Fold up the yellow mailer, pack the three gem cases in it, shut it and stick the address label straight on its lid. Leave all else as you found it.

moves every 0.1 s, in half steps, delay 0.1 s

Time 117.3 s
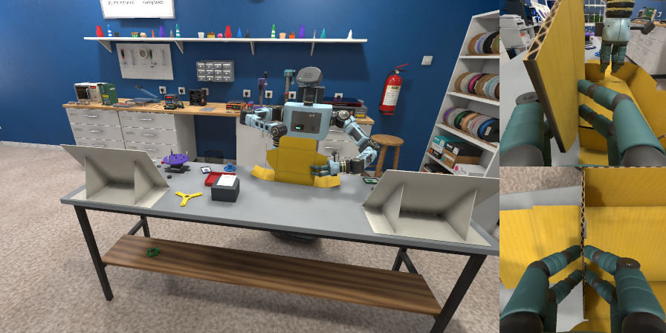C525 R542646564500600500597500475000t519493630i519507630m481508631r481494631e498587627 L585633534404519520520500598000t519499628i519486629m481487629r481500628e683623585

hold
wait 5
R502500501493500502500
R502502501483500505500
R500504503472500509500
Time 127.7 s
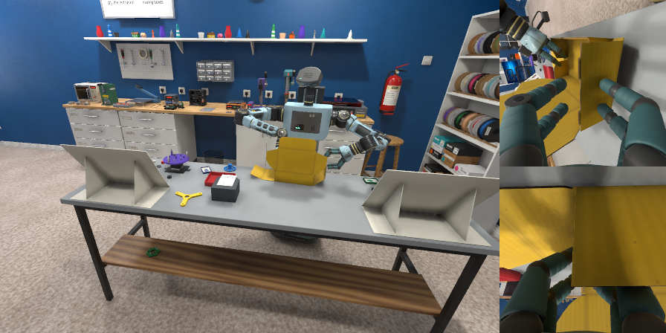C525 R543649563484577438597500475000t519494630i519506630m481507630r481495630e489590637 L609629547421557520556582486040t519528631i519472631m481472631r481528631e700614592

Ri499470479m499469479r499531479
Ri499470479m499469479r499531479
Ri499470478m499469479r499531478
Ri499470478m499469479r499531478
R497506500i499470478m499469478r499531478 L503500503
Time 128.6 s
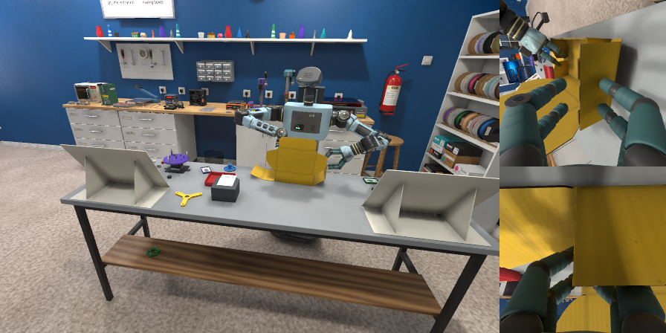C525 R543649563484577438597500475000t519494630i519506630m481507630r481495630e489590637 L612630547420556520554583486040t519528631i519472631m481472631r481528631e702614594

R496516499503500500500i499470479m499469479r499531479 L528590491502500504500
Ri499470479m499469479r499531479 L490590502
Ri499470479m499469479r499531479 L458562510
L442530515
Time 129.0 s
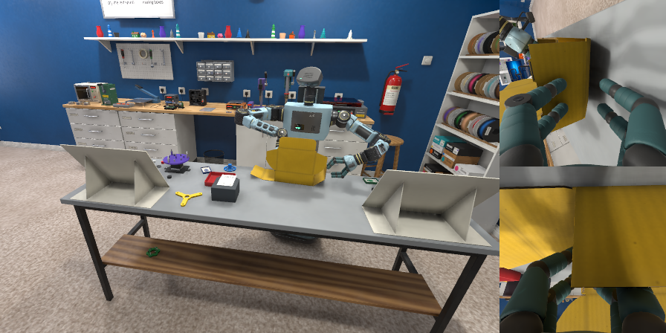C525 R543649563484577438597500475000t519494630i519506630m481507630r481495630e489590637 L614643546418554521552584487040t519528631i519472631m481472631r481528631e702619597

L435510517
L445502515
L464502510
hold
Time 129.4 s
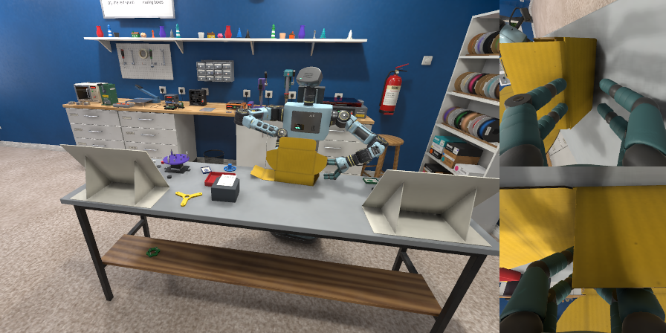C525 R543649563484577438597500475000t519494630i519506630m481507630r481495630e489590637 L605645548418554520553584487040t519528631i519472631m481471631r481528631e699621595

hold
hold
hold
L481490505
L464482510e488494486
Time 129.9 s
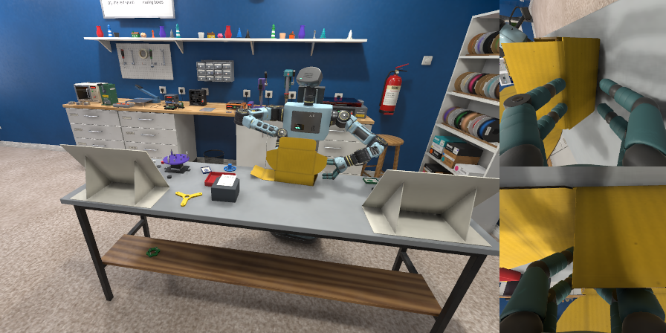C525 R543649563484577438597500475000t519494630i519506630m481507630r481495630e489590637 L604645548418554520552584487041t519528631i519471631m481471631r481528631e698621595

L450476514498500493500i500501500m500501500
L447480514496498486500
L450486514489494476500
L454494512479488465500
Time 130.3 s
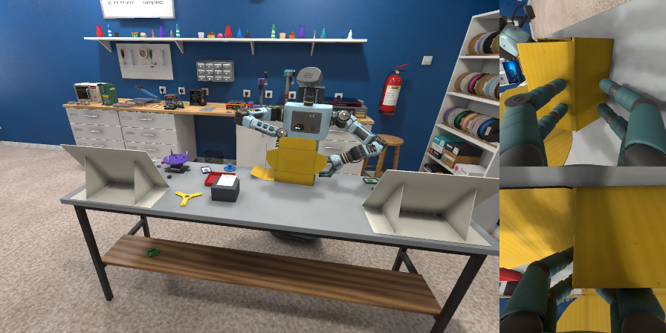C525 R543649563484577438597500475000t519494630i519506630m481507630r481495630e489590637 L597641550421558519556582486040t519528631i519472631m481472631r481528631e695620591

L463498511468480454500
L470502512454474445500i500499500
L478502511441468442500
L481502511431468442500
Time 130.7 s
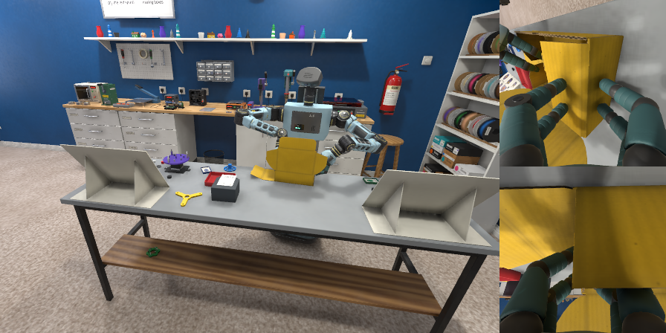C525 R543649563484577438597500475000t519494630i519506630m481507630r481495630e489590637 L592642552438578499577561480040t519528631i519472631m481472631r481528631e691615586

L484498510422470447500
L484496510418474452500
L487492510417480459500
L490492510421484467500m500501500r500499500
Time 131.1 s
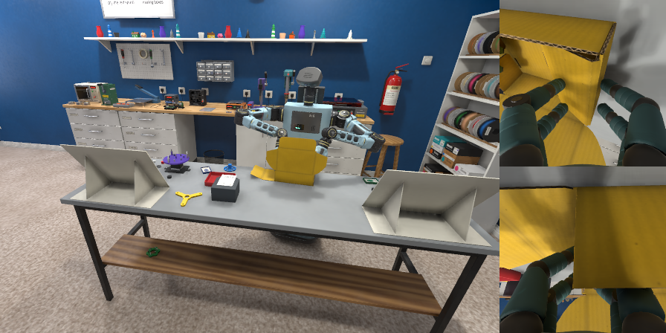C525 R543649563484577438597500475000t519494630i519506630m481507630r481495630e489590637 L590642552466583456594526475042t519529631i519471631m481472631r481528631e682612580

L497496507436490477500t500493499i500509499m500509498r500491498
L502502507454494486500
L506504502475498493500m500508498r500492498
L507504501t500492499i500510498m500507499r500493499
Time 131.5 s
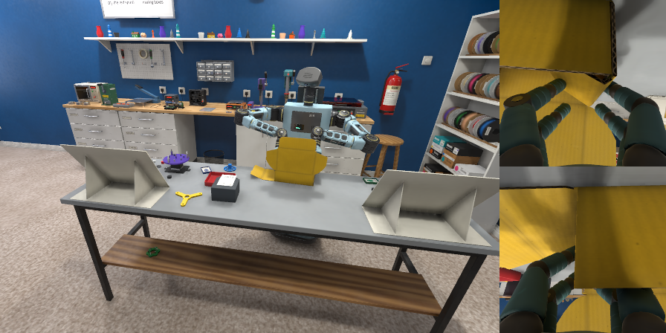C525 R542649563484577438597500475000t519494630i519506630m481507630r481495630e489590637 L590641553478566428597505476037t519527631i519473631m481479630r481521630e676613579

L508504499t500491498i500512497m500507498r500493498
L510502498t500491498i500513497m500508499r500492499
L510502498t500490497i500514496m500508498r500492498
L510502498499498502500t500490497i500514496m500508498r500492498
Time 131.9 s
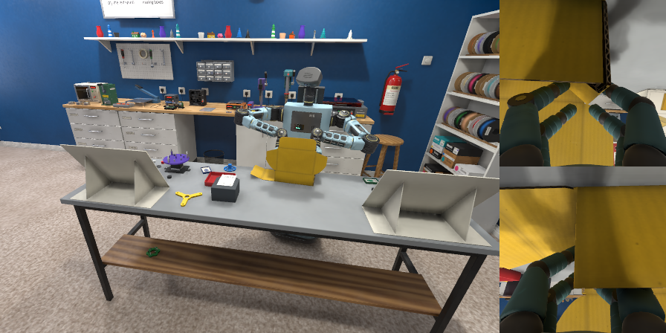C525 R543649563484577438597500475000t519494630i519506630m481507630r481495630e489590637 L591641553479564426597504475028t519522631i519479630m481487628r481514628e678613579

L511502499494488513500t500489497i500514496m500508498r500492498
L514502501491478524500t500489497i500514496m500508498r500493498
L512500502492478522500t500488497i500514496m500507498r500493498
Lt500488497i500516495m500508497r500492497
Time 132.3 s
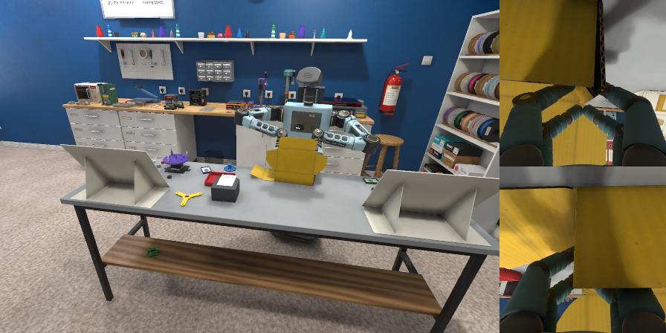C525 R543649563484577438597500475000t519494630i519506630m481507630r481495630e489590637 L593641552479560423598511482016t519516629i519484629m481494627r481507627e679615580

Lt500489497i500518494m500509496r500490496
Lt500489496i500519492m500511495r500489495
Lt500488496i500520492m500513494r500487494
Lt500488495i500520491m500515493r500485493
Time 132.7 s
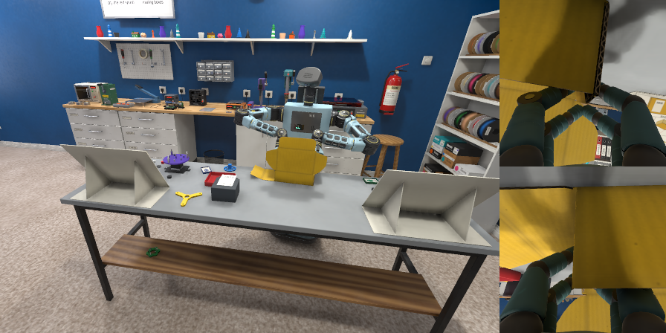C525 R542649563484577438597500475000t519494630i519506630m481507630r481495630e489590637 L594641552480559421598514486007t518511629i519488629m481494627r481506627e679616580

Lt500488495i500521490m500516492r500484492
L500500500m500515492r500485492
Lt501493498i500512495m500508497r500493497
Lm500507497
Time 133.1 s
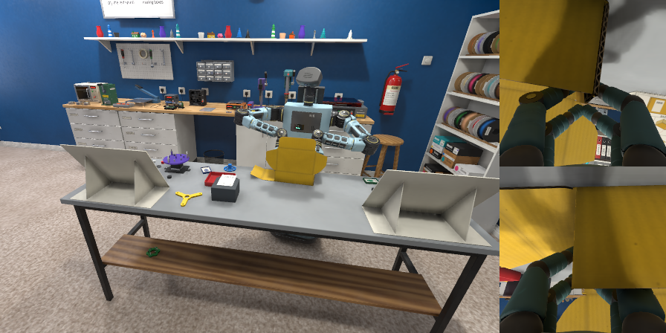C525 R542649563484577438597500475000t519494630i519506630m481507630r481495630e489590637 L594641552480559421598514486006t518511629i519489630m481495628r481506628e679616580

hold
Lm500508496
L501500498
Lt500491496i500516492m500511494r500489494
Lt500492497i500515494m500509496r500491496
Li500515493m500510495
Lt500490496i500518491m500513494r500487494
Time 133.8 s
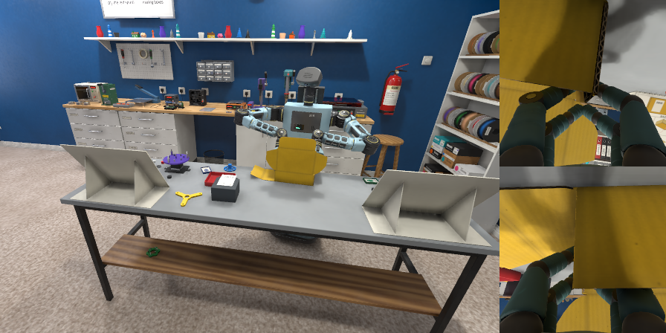C525 R542649563484577438597500475000t519494630i519506630m481507630r481495630e489590637 L594641552480559421598514486007t518511630i519488630m481495628r481506628e679616581

Lt500488494i500522488m500516491r500484491
Lt500486493i500525486m500518489r500481489
L501498498t500493497i500513494m500510495r500490495
L501494498500498500500t500501500i500499500m500499500r500501500
L503492500t500503500i500497500m500497500r500503500
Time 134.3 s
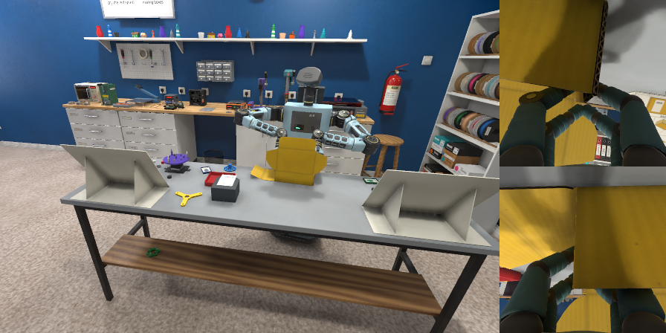C525 R542649563484577438597500475000t519494630i519506630m481507630r481495630e489590637 L594641552480559421598514486006t518510629i519488630m481495628r481506628e679616581

Lt500505500i500496500m500496500r500505500
Lt500504500i500498500m500496500r500504500
hold
L500504500497500500500i500501499
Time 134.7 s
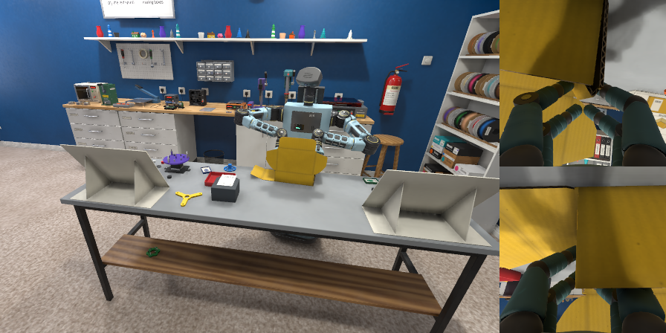C525 R542649563484577438597500475000t519494630i519506630m481507630r481495630e489590637 L595640552481559421598514487018t518516630i519481631m481491628r481510628e679615580

L500510500492500501500
L498514499487500503500t500498501i500499500m500499502r500501502
L498514496m500499503r500501503
L499510494493500502500i500498501m500500502
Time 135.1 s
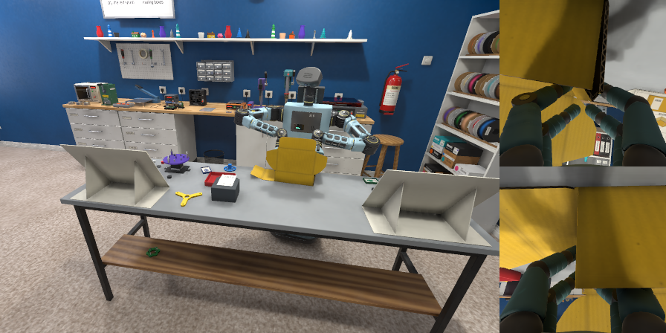C525 R542649563484577438597500475000t519494630i519506630m481507630r481495630e489590637 L594641552480555419598515486019t518515630i519480630m481489629r481512629e680617581

L499506494m500502501r500498501
Lt500501500m500504500r500496500
Lm500504500r500495500
Lm500504500r500495500
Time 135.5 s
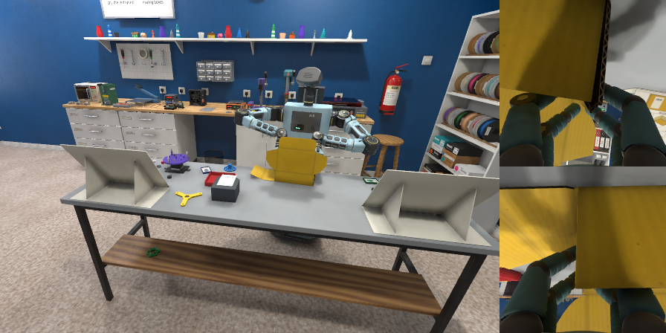C525 R542649563484577438597500475000t519494630i519506630m481507630r481495630e489590637 L594641552480553418598515486021t518515631i519477631m481491631r481510631e680617581

Li500501500m500504500r500495500
Lt500496499i500507498m500505498r500495498
Lt500488495i500521492m500517490r500483490
Lt500480491i500532485m500528481r500472481
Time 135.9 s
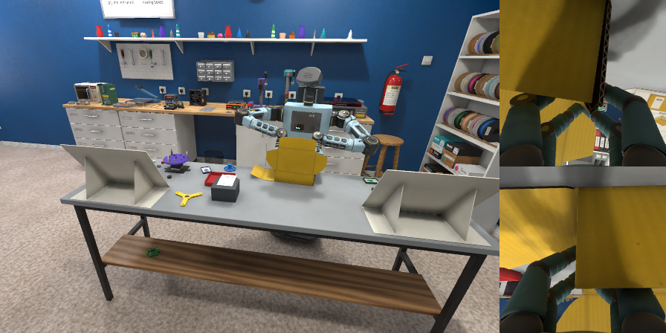C525 R542649563484577438597500475000t519494630i519506630m481507630r481495630e489590637 L594641552480553418598515486020t518514630i519478631m481493631r481506631e680617581

Lt500480490i500534483m500530479r500470479
Lt500486494i500520491m500524486r500477486
Lt501486493m500525484r500477485
Lt501484492i500521490m500528482r500474483
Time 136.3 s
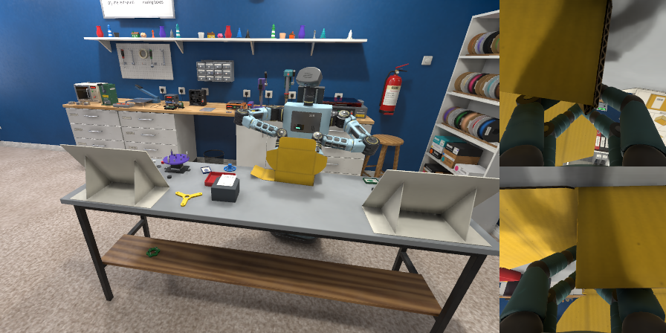C525 R542649563484577438597500475000t519494630i519506630m481507630r481495630e489590637 L594642551480553417598515485007t518510629i519487629m481494630r481504630e680617581

Lt501482491i500524487m500531479r500472480
hold
L501502498506500499500
L501504496513500497500r500472480
L501506496515500497500
L501508498515500497500
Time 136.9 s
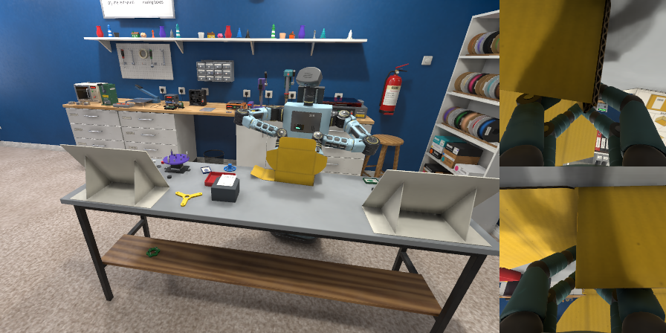C525 R542649563484577438597500475000t519494630i519506630m481507630r481495630e489590637 L594642551480555419598514485006t519510629i519487629m481494630r481504629e680616581

hold
Lt500481490
hold
hold
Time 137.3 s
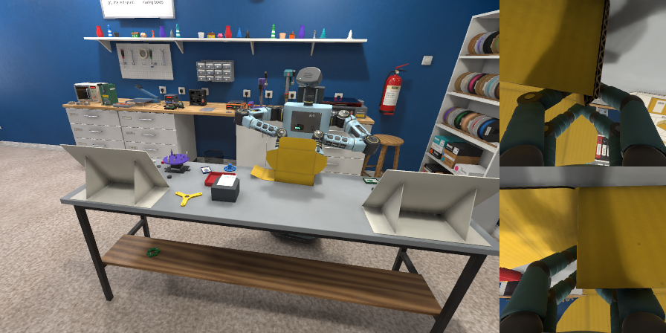C525 R542649563484577438597500475000t519494630i519506630m481507630r481495630e489590637 L594642551479558421598514485006t519510629i519488629m481494630r481504629e680616581

hold
L501502498503504490500t500490495i500512495m500517491r500485491
L500498500501510483500t501500500i500499500m500501500r500501500
L499498502500514477500t500502500i500498500m500498500r500502500
L496500502504516475500t500504500i500498499m500496500r500502499
L497506500520512478500i500500499m500497500r500501499
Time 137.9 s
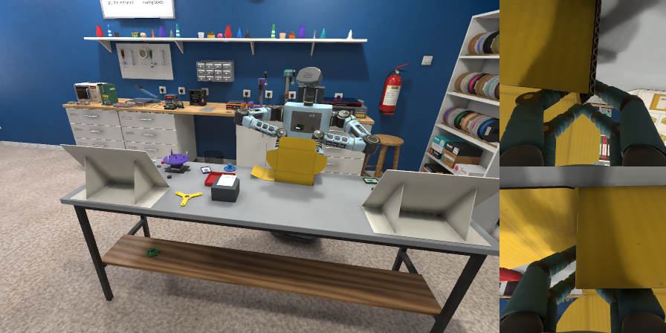C525 R543649563484577438597500475000t519494630i519506630m481507630r481495630e489590637 L594641551480560422598506480012t519511629i519483630m481493630r481507630e679614580

L497514497539508480500e488480490
L499518494552502483500t500499500i500503499e486480489
L498522493558502485500i500504499
L498526493561500485500i500505499
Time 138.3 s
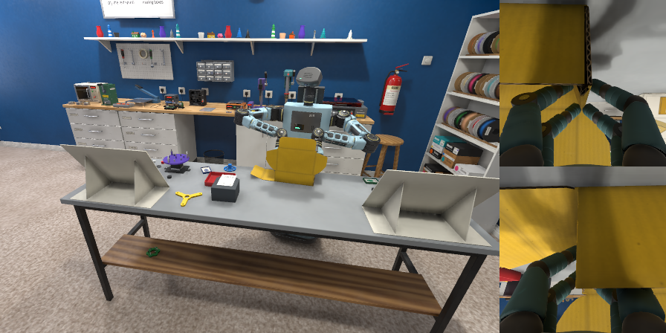C525 R542649563484577438597500475000t519494630i519506630m481507630r481495630e489590637 L594643551485576436597500476016t519513629i519482630m481489631r481509629e677611578

L498530493563500486500r500498500
L498534493561500485500i500504499m500504499r500496500
L498536493558500485500t500499502i500497502m500501500r500502501
L499530494542500490500i500496502
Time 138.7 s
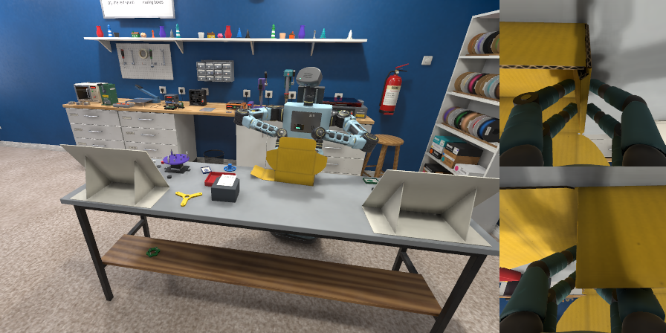C525 R542649563484577438597500475000t519494630i519506630m481507630r481495630e489590637 L593648551491594466597500476012t519513629i519484629m481486631r481511631e672611577

L500518497525500494500
Lt500498499i500504499m500508497r500493498
Lt500489495i500519493m500522490r500480491
L501504498t500481490i500530485m500533481r500469482
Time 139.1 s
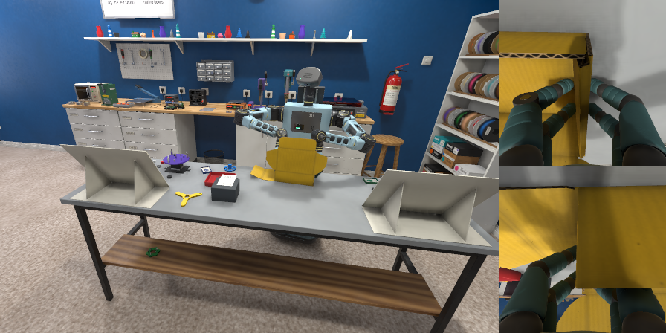C525 R542649563484577438597500475000t519494630i519506630m481507630r481495630e489590637 L593651551495598480597500475013t519512631i519483631m481485632r481511631e670611576

Lt500480488i500530483m500535478r500468479
Li500525485m500533479r500470480
Lt500484491i500524486r500471481
hold
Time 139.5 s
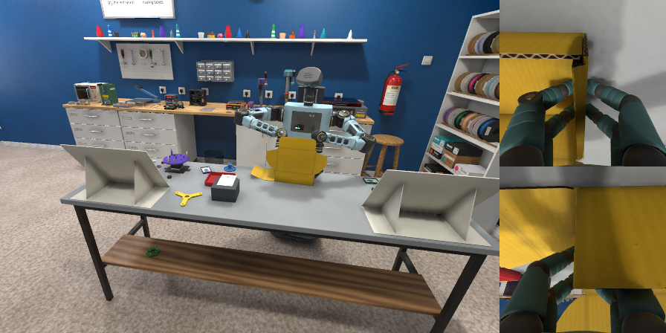C525 R543649563484577438597500475000t519494630i519506630m481507630r481495630e489590637 L594651551495598480597500476003t519508628i519489629m481489631r481508630e670612576

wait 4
L497506500
L497512500
L497516500
L497520500
hold
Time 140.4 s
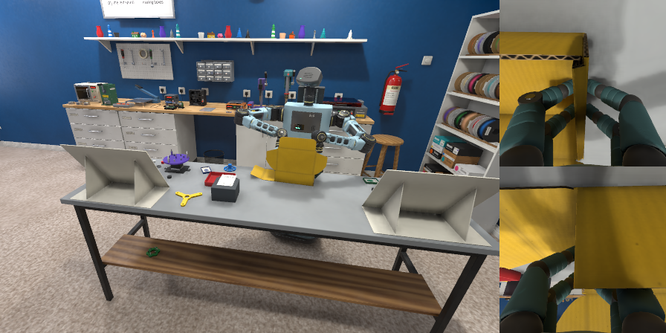C525 R543649563484577438597500475000t519494630i519506630m481507630r481495630e489590637 L594652551494598479597500476003t519508628i519489629m481489630r481508630e670612577

Li500525485m500531480
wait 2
L497510500t500492496i500513494m500517492r500484492
L497500500t500499500i500499500m500500501r500499500
L497498500t500502500i500498500m500498500r500502500
L498498499497500500500
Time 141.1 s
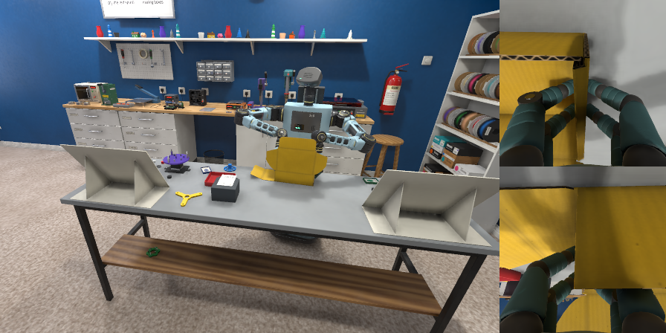C525 R543649563484577438597500475000t519494630i519506630m481507630r481495630e489590637 L594651551495598480597500476006t519509629i519488629m481488631r481509630e670612577

L497492497485500503500
L498488493468500508500
L498484490456500511500
L497484487452500512500
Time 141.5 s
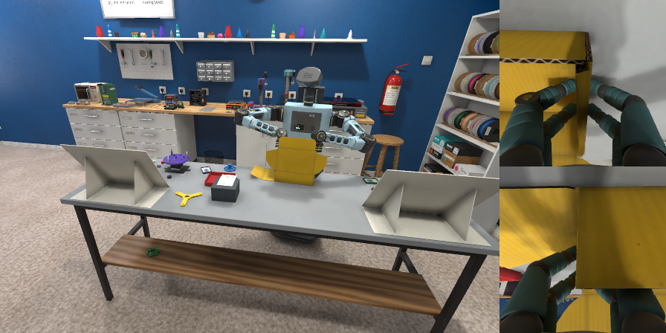C525 R542649563484577438597500475000t519494630i519506630m481507630r481495630e489590637 L593650550492595470597500476010t519512629i519486629m481486631r481511630e672612577

L496486486450500514500m500502499r500498499
L496490486450500514500t500498499i500502499
L496498486450500514500m500503499
L494504488454500512500t500496499
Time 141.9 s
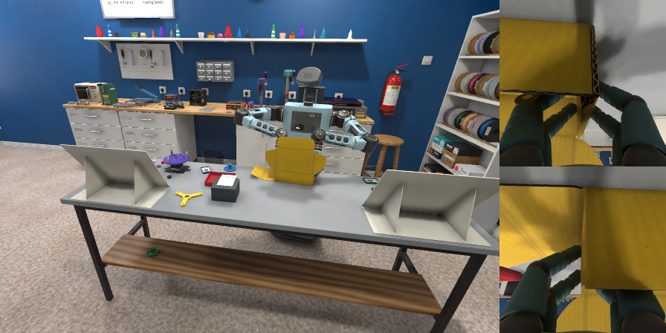C525 R542649563484577438597500475000t519494630i519506630m481507630r481495630e489590637 L593648547486582445597500476011t519512629i519486629m481485631r481511630e676613578

L495506491468500508500
Li500502499
Lt500495498m500503498r500498499
Lt499499500i500501501m500506498r500497499
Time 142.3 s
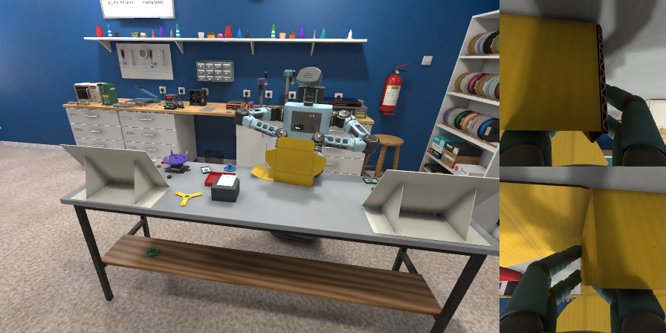C525 R542649563484577438597500474000t519494630i519506630m481507630r481495630e489590637 L592648545483571431597500476010t519513629i519486628m481486631r481511630e677614579

Lt499491497i500513496m500518492r500485493
Lt499484492i500524488m500528484r500474485
Lt500481490i500527485m500531482r500471482
Li500522487
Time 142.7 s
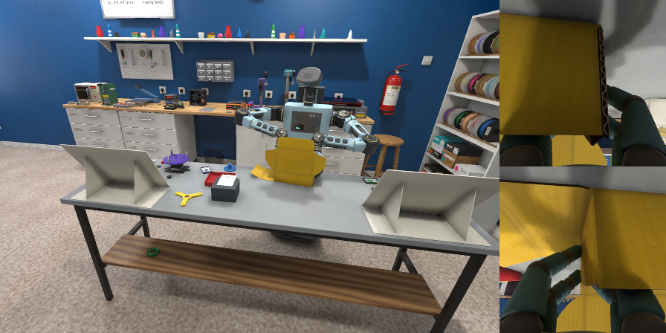C525 R542649563484577438597500474000t519494630i519506630m481507630r481495630e489590637 L592648545483571431597500476004t518511629i519492628m481489630r481508629e677614579

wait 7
L496502502t500491497i500511495m500516493r500486493
L496506502t500501500i500501500m500499500r500499500
Li500499500r500501500
L496504502
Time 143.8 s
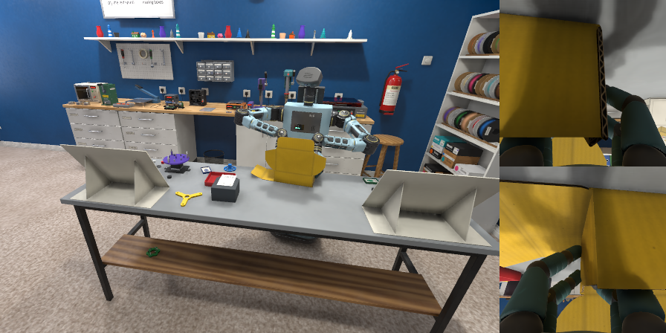C525 R542649563484577438597500474000t519494630i519506630m481507630r481495630e489590637 L592649545483570431597500476006t519513629i519491628m481488630r481510630e677615579

Li500501499r500498499
L497502500
L497504497504502498500t500497499m500501500r500496499
L497506495508504499500t500496498i500503499r500495498
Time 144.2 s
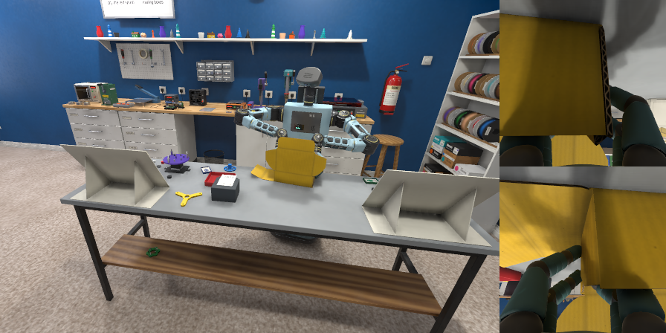C525 R542649563484577438597500474000t519494630i519506630m481507630r481495630e489590637 L592649545483570431597500476009t519514629i519489628m481487630r481512630e677615579

L495508491511506496500
L495510491513506497500t500495499r500494498
L494510488514506496500t500495499i500503499r500494498
L494510488514506496500t500502502i500498502m500502500r500498500
